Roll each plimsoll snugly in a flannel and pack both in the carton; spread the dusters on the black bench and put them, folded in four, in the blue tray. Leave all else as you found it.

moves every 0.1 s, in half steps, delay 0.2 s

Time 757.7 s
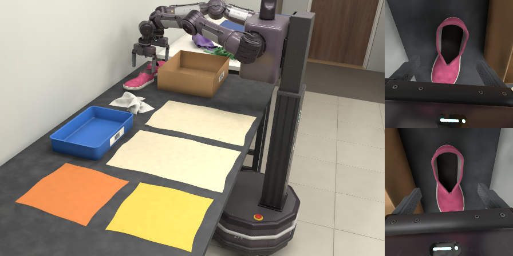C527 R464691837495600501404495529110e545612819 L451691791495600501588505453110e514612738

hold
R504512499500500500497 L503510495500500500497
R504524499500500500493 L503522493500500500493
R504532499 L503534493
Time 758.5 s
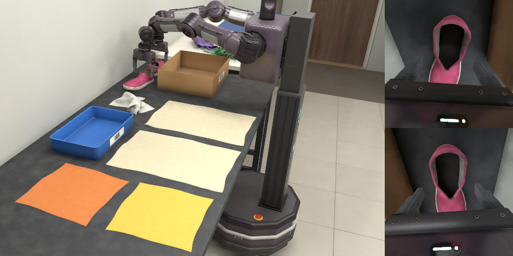C527 R464699837496600501404495529098e544615819 L451699790496600501588504453098e513616738

R504538501500502500500 L503538493
R504530499 L503530495
R506520497 L503520495
R506508499 L505510495
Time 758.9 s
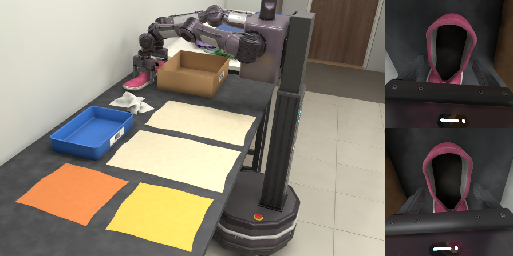C527 R464708838495600501404495529094e543621819 L451708790495600501588505452094e513621737

R506500499500500502497 L505502495500500500497
L505498495500500500497
hold
R506498499500500500460
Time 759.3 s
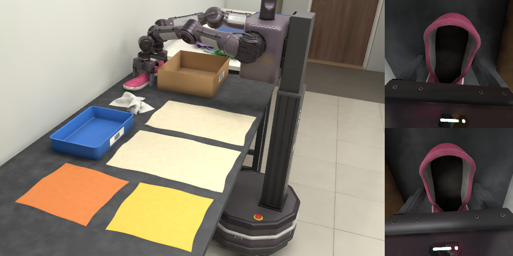C527 R464710838495600501405495529094e543623819 L451710790495600501588505452094e513623738

R506498499500500500460 L505496493502500500460
R507498497500500500460 L505496495502500500460
R507498497500500500460 L505498495500500500460
R506498499500500500490 L506500497500500500460
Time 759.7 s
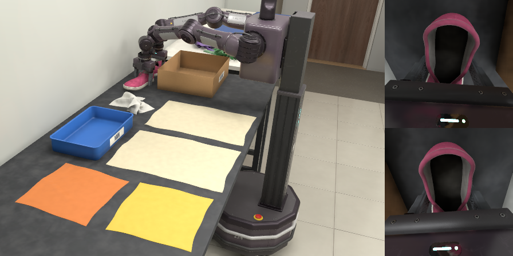C527 R464710838495600501405495529063e543624819 L451710789495600502588505452070e512623737

R506498499500500500490 L506500497500500500490
R508498498500500500490 L505500495500500500490
R507498497500500500490 L505500495500500500490
R508498498500500500490 L505500495500500500490
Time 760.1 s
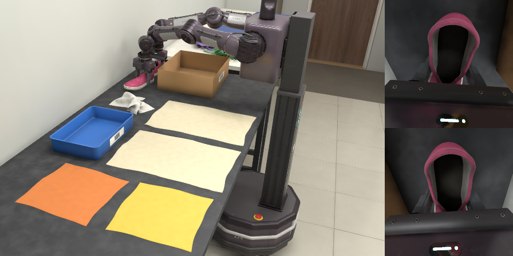C527 R464710838495600501404495529057e543624819 L451710790495600501588505452058e513623738

R506498499500500500490 L505500495500500500490
hold
hold
R507498497
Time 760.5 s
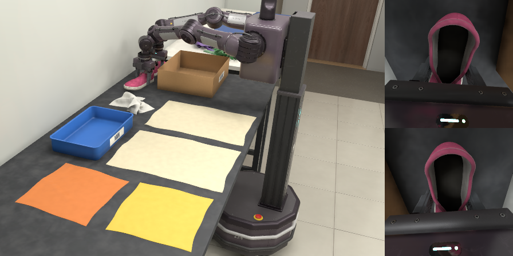C527 R464710838495600501404495529057e543624819 L451710790495600501588505452058e513623738

hold
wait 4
R506496497
hold
hold
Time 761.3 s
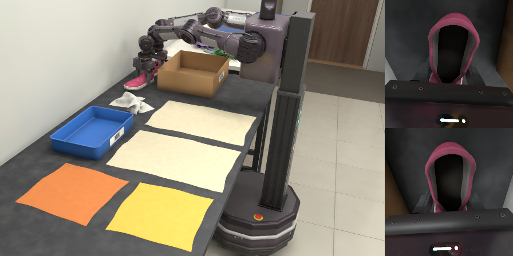C527 R464710838495600501404495529056e543624819 L451710790495600501588505452057e513623738

hold
R508484498 L505486495
R508470498 L505472495
R508454498 L505456495
R509448496 L509448494
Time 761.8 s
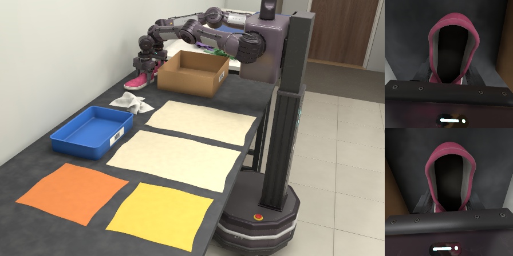C527 R464709838495600501404495529056e543623819 L451709790495600501588505452057e513623738

R507444497 L507442493
R509446496 L505444495
R509444496502502500500 L505444493
R511440496502502502500 L509442492500500502500
